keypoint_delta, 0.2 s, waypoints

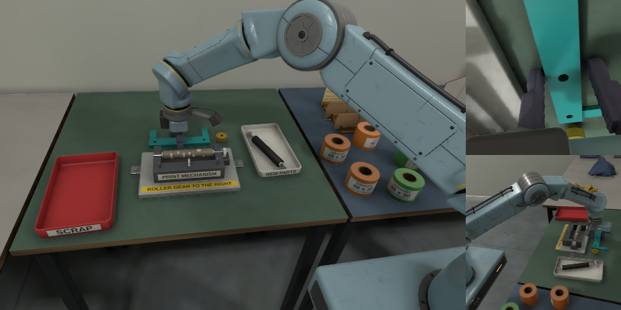R -105 497 629, 0 100 0, -16 0 99, 38. Camera 510, 4 64 77, 100 -7 0

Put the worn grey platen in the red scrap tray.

R499476500501500498501500498
